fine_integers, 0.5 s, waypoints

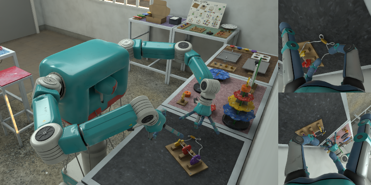R 494 -111 220, 0 65 -76, 1 76 65, 40, tips 0 -27 111, 96 0 109, 0 26 111, -93 0 111. L 571 154 71, -1 -29 -96, 1 96 -29, 29, tips 0 22 112, 94 0 111, 0 -21 111, -97 0 108. Base. Camera 796 -757 817, -45 72 -53, 84 55 3
49383,-11137,22050,-219,-29483,-10790,3967,0,-2662,11087,9611,0,10856,0,2644,11131,-9300,0,11137,57077,15398,7108,-154,-31024,4530,2940,0,2186,11159,9390,0,11063,0,-2095,11103,-9665,0,10813,0,0,0

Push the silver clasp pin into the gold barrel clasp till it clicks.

49382,-11120,22048,-224,-29485,-10789,3968,0,-2655,11087,9561,0,10908,0,2617,11121,-9676,0,10768,52821,19083,15992,-113,-30188,8430,3909,0,2670,11155,9697,0,10766,0,-2624,11105,-9656,0,10823,-6,1,-1
